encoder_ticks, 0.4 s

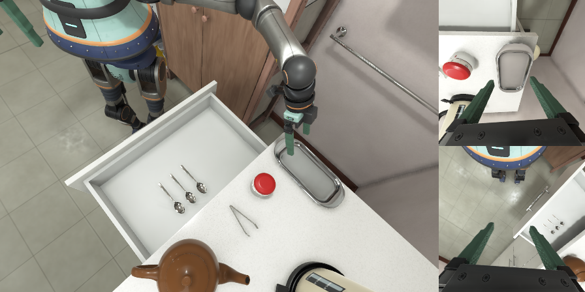R joints 128 0 -89 78 -53 98 -99, 342 62 451, 0 0 -100, 0 100 0, 80. L joints 102 100 -95 74 -112 75 -141, 317 760 268, 21 42 -88, -89 46 1, 80. Torso joints 440. Camera 628 536 804, -40 0 -92, -23 97 10
3505,2050,1033,2936,1449,3163,920,80,3214,3181,971,2895,779,2901,439,80,440

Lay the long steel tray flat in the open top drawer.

3505,2050,1033,2935,1449,3163,920,80,3206,3182,964,2900,779,2888,449,40,439
